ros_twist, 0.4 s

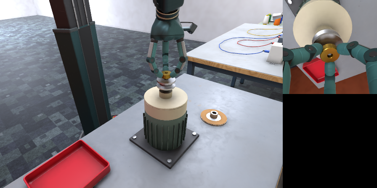R 471 -375 999, 5 -19 -98, 26 -95 19, 26, tips 0 -22 152, 18 11 152, -18 10 152. Base. Camera 567 -851 1224, -30 80 -53, 94 32 -5

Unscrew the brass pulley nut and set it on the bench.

twist: {linear: {x: 0.001, y: 0.001, z: 0.000}, angular: {x: 0.01, y: -0.01, z: 2.25}}
gripper: {position: 0.012}
thumb: {thumb_x: 0.000, thumb_y: 0.000, thumb_z: 0.000}
index: {index_x: 0.000, index_y: -0.002, index_z: 0.000}
middle: {middle_x: -0.005, middle_y: 0.001, middle_z: 0.002}
cmd_vel: {linear: {x: 0.000, y: 0.000}, angular: {z: 0.000}}
